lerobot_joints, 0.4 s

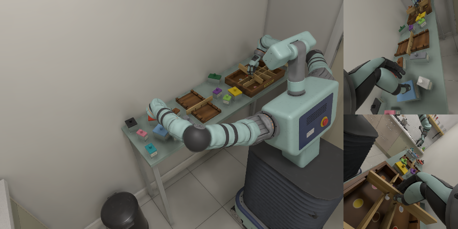R joints 59 71 -30 93 146 -97 -28, 514 -256 80, -3 9 -100, 0 100 9, 1, tips 12 31 104, 20 45 106, 5 45 105. L joints 40 121 -36 104 162 -58 -38, 459 423 144, 0 0 -100, -70 72 0, 26, tips 12 -20 105, 20 -59 105, 5 -58 106. Torso joints 153. Base. Camera -300 809 978, 65 -35 -68, -57 -81 -13
{"right_j1.pos": 58.6, "right_j2.pos": 70.8, "right_j3.pos": -30.2, "right_j4.pos": 93.3, "right_j5.pos": 146.1, "right_j6.pos": -97.5, "right_j7.pos": -28.3, "right_grip.pos": 1, "right_thumb_x.pos": 12.1, "right_thumb_y.pos": 31.4, "right_thumb_z.pos": 104.4, "right_index_x.pos": 20.0, "right_index_y.pos": 44.7, "right_index_z.pos": 105.6, "right_middle_x.pos": 4.8, "right_middle_y.pos": 44.7, "right_middle_z.pos": 104.6, "left_j1.pos": 39.8, "left_j2.pos": 120.7, "left_j3.pos": -35.9, "left_j4.pos": 103.9, "left_j5.pos": 162.2, "left_j6.pos": -58.3, "left_j7.pos": -38.2, "left_grip.pos": 32, "left_thumb_x.pos": 12.3, "left_thumb_y.pos": -20.1, "left_thumb_z.pos": 104.6, "left_index_x.pos": 20.1, "left_index_y.pos": -58.5, "left_index_z.pos": 105.3, "left_middle_x.pos": 4.9, "left_middle_y.pos": -58.3, "left_middle_z.pos": 105.7, "t1.pos": 152.9, "forward.pos": 0.0, "left.pos": 0.0, "turn_left.pos": 0.0}

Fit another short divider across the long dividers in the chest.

{"right_j1.pos": 57.3, "right_j2.pos": 70.5, "right_j3.pos": -30.1, "right_j4.pos": 93.6, "right_j5.pos": 145.2, "right_j6.pos": -96.6, "right_j7.pos": -29.2, "right_grip.pos": 0, "right_thumb_x.pos": 15.4, "right_thumb_y.pos": 42.2, "right_thumb_z.pos": 100.9, "right_index_x.pos": 18.4, "right_index_y.pos": 39.4, "right_index_z.pos": 103.3, "right_middle_x.pos": 4.6, "right_middle_y.pos": 40.2, "right_middle_z.pos": 102.4, "left_j1.pos": 39.8, "left_j2.pos": 120.8, "left_j3.pos": -36.1, "left_j4.pos": 104.0, "left_j5.pos": 162.3, "left_j6.pos": -58.2, "left_j7.pos": -38.3, "left_grip.pos": 32, "left_thumb_x.pos": 12.5, "left_thumb_y.pos": -20.5, "left_thumb_z.pos": 104.6, "left_index_x.pos": 20.0, "left_index_y.pos": -59.2, "left_index_z.pos": 105.3, "left_middle_x.pos": 4.9, "left_middle_y.pos": -58.3, "left_middle_z.pos": 105.7, "t1.pos": 153.0, "forward.pos": 0.0, "left.pos": 0.1, "turn_left.pos": 0.0}
